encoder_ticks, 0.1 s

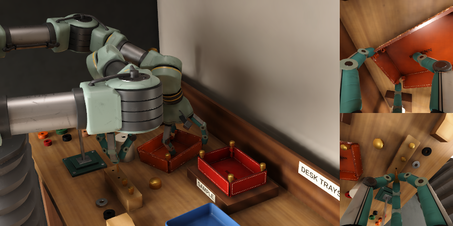R joints 87 5 -95 102 -126 103 54, 407 59 100, 0 0 -100, -98 -18 0, 9, tips 0 -12 146, 11 6 147, -11 7 146. L joints 84 26 -102 77 -133 87 -116, 623 195 31, 21 14 -97, -81 -53 -25, 100, tips 0 50 148, 56 -26 147, -56 -27 147. Torso joints 359. Base. Camera 275 -928 686, 24 87 -43, 96 -29 -4
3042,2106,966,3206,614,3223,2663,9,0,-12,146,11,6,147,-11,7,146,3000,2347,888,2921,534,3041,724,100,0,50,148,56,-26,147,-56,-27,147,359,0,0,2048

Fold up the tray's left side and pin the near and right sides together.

3042,2106,966,3206,614,3223,2663,0,0,-5,143,2,1,141,-4,2,142,2998,2346,889,2915,541,3041,717,85,0,60,149,42,-22,148,-42,-23,148,359,0,0,2048
